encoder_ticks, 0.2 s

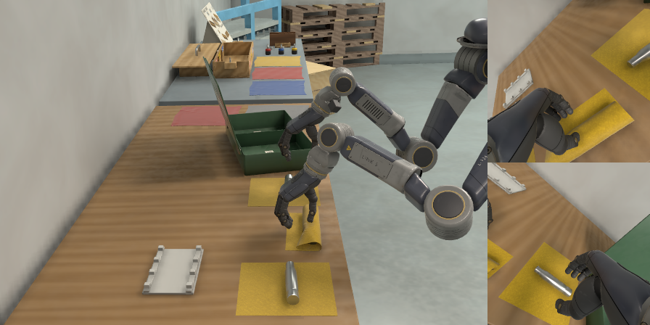R joints -23 42 16 92 -15 -95 1, 574 -117 952, 0 0 -100, 100 0 0, 50, tips 15 14 124, 21 79 126, 4 79 125, -12 80 122, -28 81 109. L joints 26 55 -63 80 33 -82 35, 583 116 878, -14 1 -99, -99 6 14, 35, tips 14 -22 124, 21 -72 126, 4 -73 125, -12 -73 122, -28 -75 109. Torso joints 563. Base. Camera 621 1350 1542, 7 -92 -38, -100 -6 -4
1783,2522,2234,3094,1875,971,2060,50,15,14,124,21,79,126,4,79,125,-12,80,122,-28,81,109,2342,2679,1330,2960,2423,1114,2451,35,14,-22,124,21,-72,126,4,-73,125,-12,-73,122,-28,-75,109,563,0,0,2048

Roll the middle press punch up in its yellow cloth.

1783,2523,2234,3094,1875,970,2060,50,15,15,124,21,79,126,4,79,125,-12,80,122,-27,81,109,2339,2677,1329,2951,2420,1124,2450,33,15,-25,124,21,-72,126,4,-72,125,-12,-73,122,-28,-75,109,563,0,0,2048
